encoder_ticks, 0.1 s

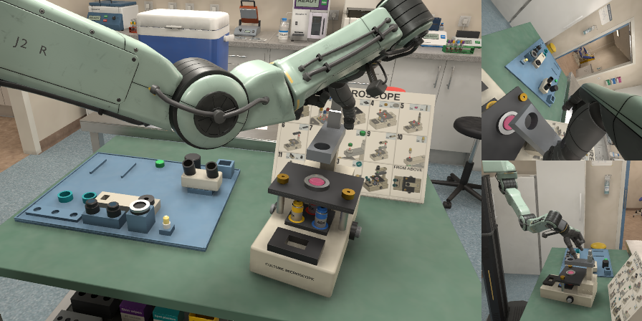R joints 64 56 56 49 -109 -119, 517 -551 286, 42 -21 -88, 45 89 0, 64, tips 20 0 149, 20 113 152, 7 52 90, -13 48 80. Torso joints 743. Camera -233 -367 561, 89 -2 -45, -1 -100 3
2777,2690,2683,2600,805,696,64,20,0,149,20,113,152,7,52,90,-13,48,80,743

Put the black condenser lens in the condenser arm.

2764,2627,2822,2605,789,819,53,20,10,149,20,110,150,7,52,90,-13,48,79,743
